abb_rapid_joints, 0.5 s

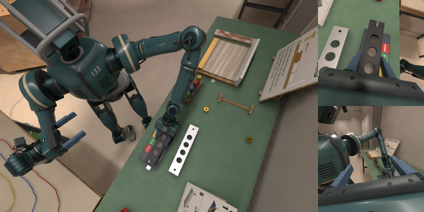R joints 41 22 -7 120 -59 84 -41, 321 -64 1193, -30 95 -7, 92 31 25, 110. L joints -55 129 19 121 -158 2 68, 438 192 883, 40 -55 -73, -81 -58 -1, 54. Torso joints 380. Base. Camera 616 209 1663, -43 6 -90, 39 91 -13
T_ROB_R: MoveAbsJ [40.8,22.3,-7.5,120.1,-59.1,83.9,-41.0], vmax, fine, tool0;
T_ROB_R: g_MoveTo 110.0;
T_ROB_L: MoveAbsJ [-54.9,128.6,18.8,120.8,-158.1,1.7,68.1], vmax, fine, tool0;
T_ROB_L: g_MoveTo 53.5;
Set_torso [379.9];
Set_base [0.0,0.0,0.0];

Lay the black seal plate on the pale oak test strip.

T_ROB_L: MoveAbsJ [-55.4,128.6,19.2,120.6,-158.1,1.7,68.0], vmax, fine, tool0;
T_ROB_L: g_MoveTo 38.8;
Set_base [0.1,-0.1,0.0];
